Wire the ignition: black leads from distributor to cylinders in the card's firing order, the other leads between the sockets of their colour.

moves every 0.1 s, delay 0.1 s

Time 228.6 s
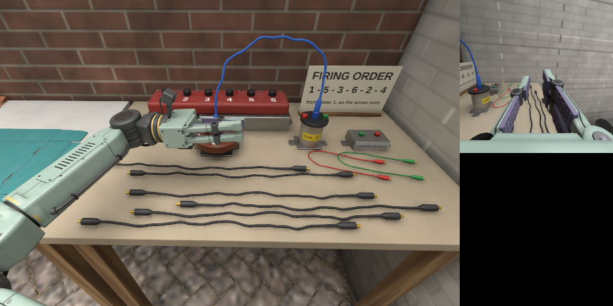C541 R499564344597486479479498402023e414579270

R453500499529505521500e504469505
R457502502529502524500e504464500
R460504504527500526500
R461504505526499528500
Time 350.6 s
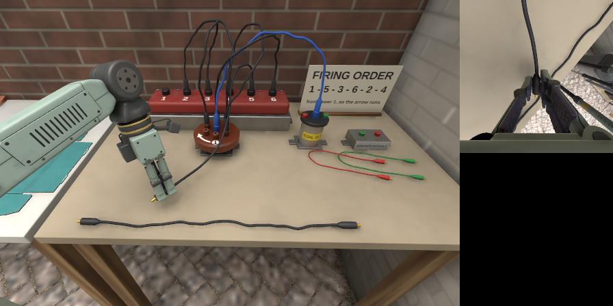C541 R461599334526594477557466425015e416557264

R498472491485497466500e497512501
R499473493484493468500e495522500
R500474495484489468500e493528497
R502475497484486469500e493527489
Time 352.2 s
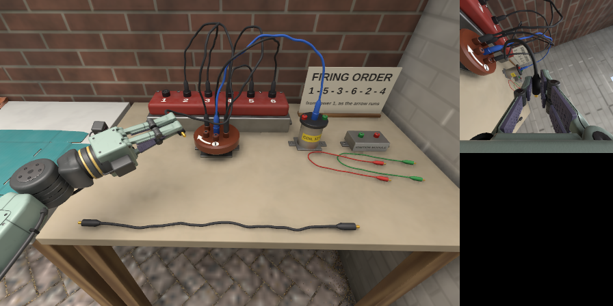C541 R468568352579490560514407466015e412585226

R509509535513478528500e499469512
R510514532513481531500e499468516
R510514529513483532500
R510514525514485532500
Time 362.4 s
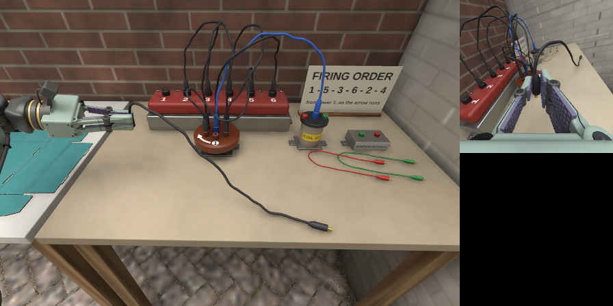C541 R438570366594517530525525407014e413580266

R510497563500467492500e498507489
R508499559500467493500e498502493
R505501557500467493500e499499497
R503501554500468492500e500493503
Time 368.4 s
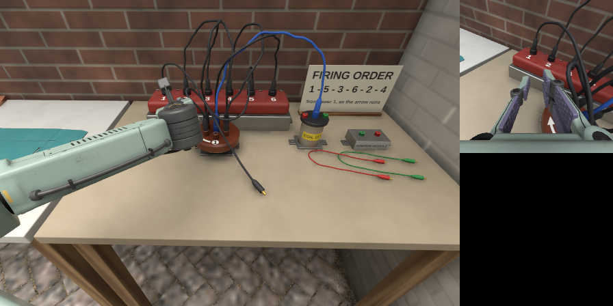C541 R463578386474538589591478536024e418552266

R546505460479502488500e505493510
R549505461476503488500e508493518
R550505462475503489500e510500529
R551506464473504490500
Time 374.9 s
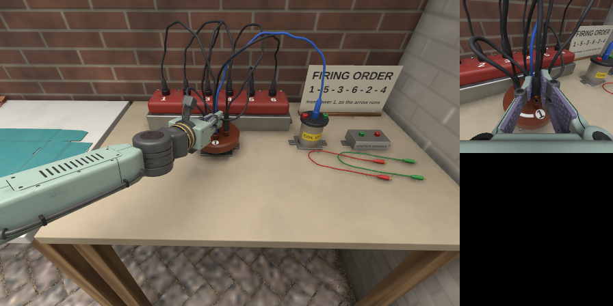C541 R488583383539525589592499460014e416550253

R501509500500499500500
R501510500
R500509500
R500509500
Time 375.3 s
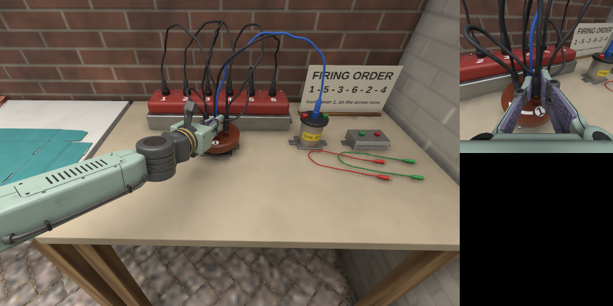C541 R488587382538525589592499461014e415553254

R500512500
R500519501498500500500
R501523502495500501500
R501521502
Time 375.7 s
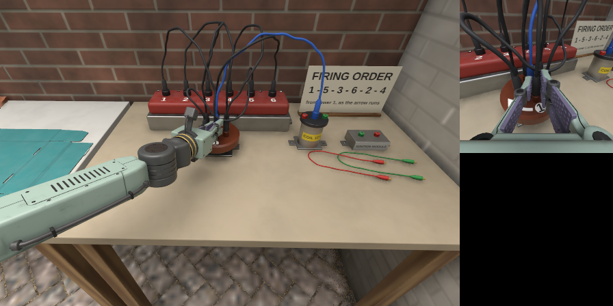C541 R488590383538524589592500461015e414558256

R500517502
R500508501498500500500
R500500500500500500500
R500497500
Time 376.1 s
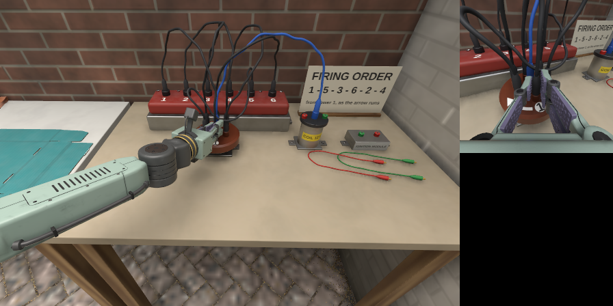C541 R488590383538524589592499461014e414558256

hold
hold
R500497500501500500510
R500497500501500500509
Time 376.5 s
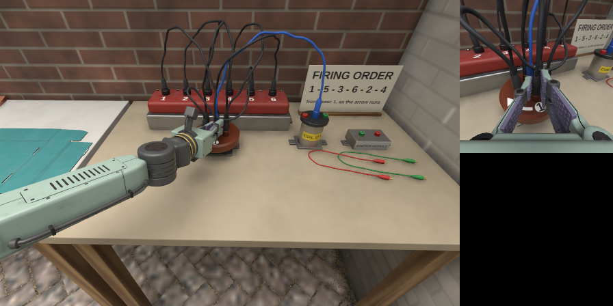C541 R488590382538525589592499461014e414556255

hold
hold
R499501498
R495499488
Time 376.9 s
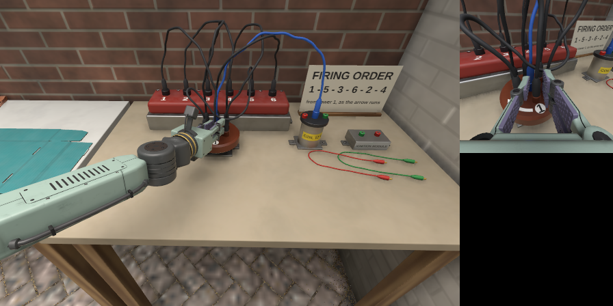C541 R488589383538524589592500461023e414556255

R493496478499498498500
R501492475494492491500
R515491479488486484500
R535494491483482480500e508484529
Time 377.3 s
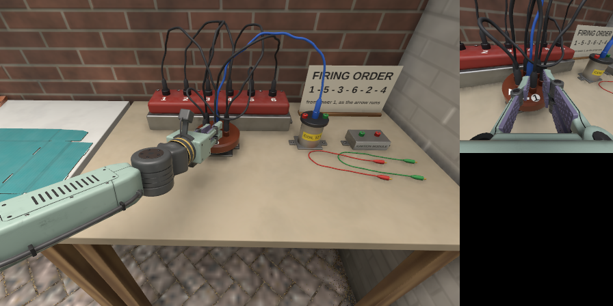C541 R487587375535525590594493465023e415554247

R551497502481482480496e509496561
R559501508481484482500e515505580
R561501510480485484500e525507587
R560501509480486486500e535502582
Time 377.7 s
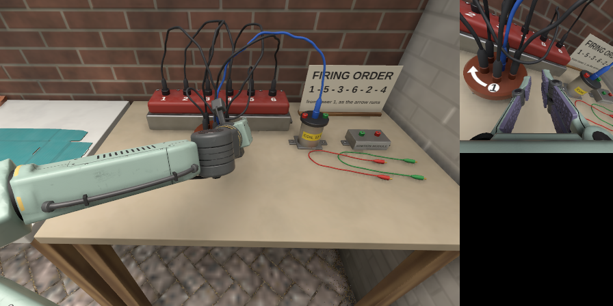C541 R509585375521543588591459499019e419551268

R562501507479487487500e545496576
R562501503479488488500e551501570
R561500498479488490500e555498560
R562499492478489491500e560494551
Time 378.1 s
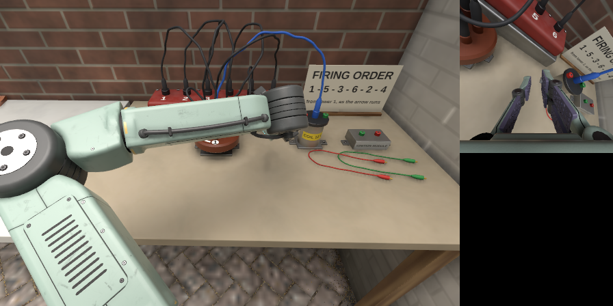C541 R535586377515565574579447530019e436551301

R562498488478489492500e562503547
R561499484478489493500e564506541
R559500482479489495500
R558500480480488496500
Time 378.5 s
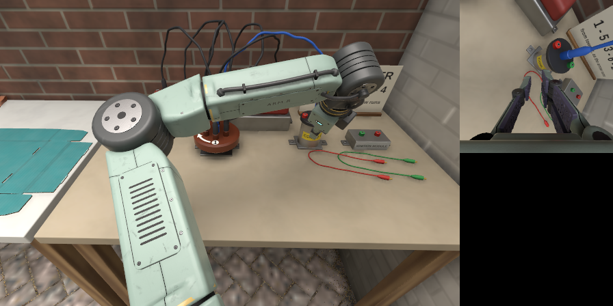C541 R560585372513585552566454559019e463552321

R560500478480487497500
R559503479480487497500e568500513
R559505480480486498500e567501507
R558510483480484498500e568502502
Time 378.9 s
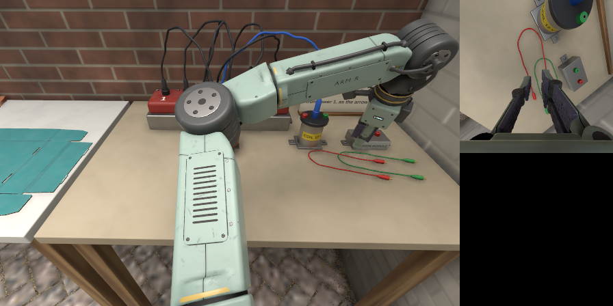C541 R582586364509595530553470579019e491551330

R556514485480483499500e565505497
R541518491484484499500
R526519496488486499500
R510513500494492499500
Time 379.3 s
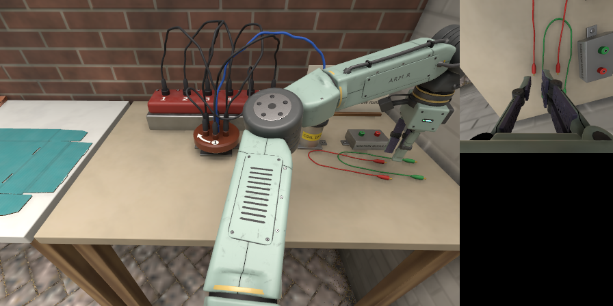C541 R606592358506600502529496596019e517553330

R503505500498497500500
hold
hold
hold
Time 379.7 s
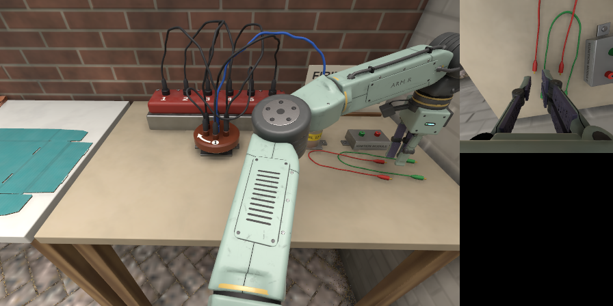C541 R607595358506600498524500597019e521556330

hold
R493509501500503500500
R488519501500505500500
R487526501500506500500
R491526500500505501500e489511505
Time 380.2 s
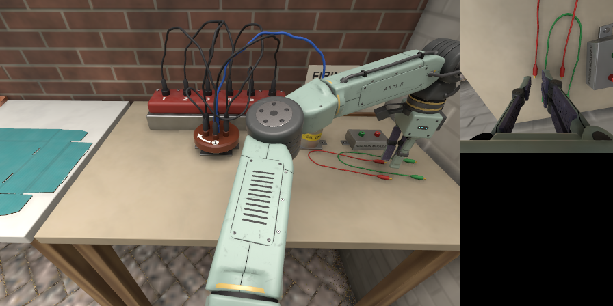C541 R605598358506600498528500596019e518558331

R495523500500503501500e493508503
R499518500e496507502
R500511500
R499505499
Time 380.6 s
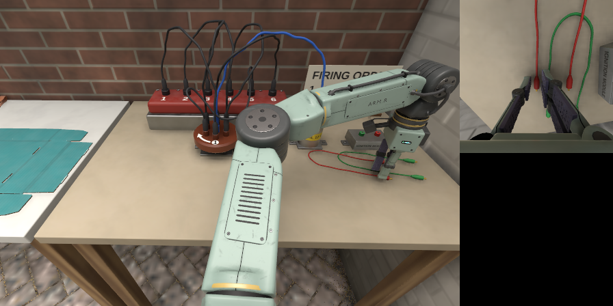C541 R603608358506600498532500595019e514562332

R498501496
R498500493
R497500491
R497501491
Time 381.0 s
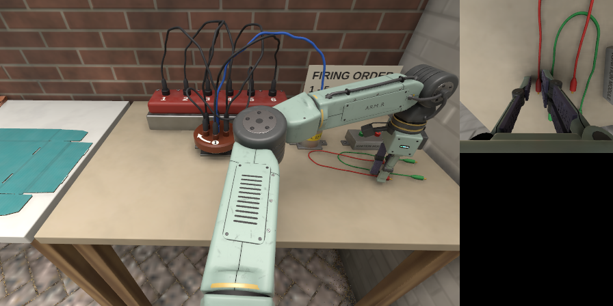C541 R602609357506600498532500595020e513563333

R498502494
R499503498
R500505499
R500507500
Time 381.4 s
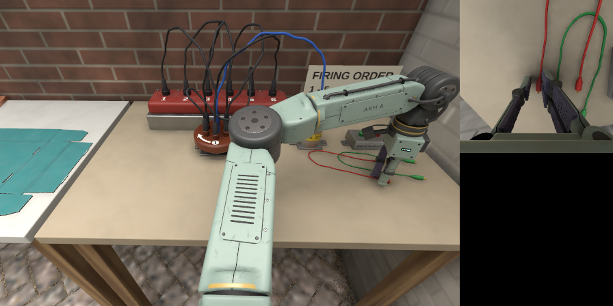C541 R601609354506600499532499595020e511563333

R500507499
R500507499499501501480
hold
hold
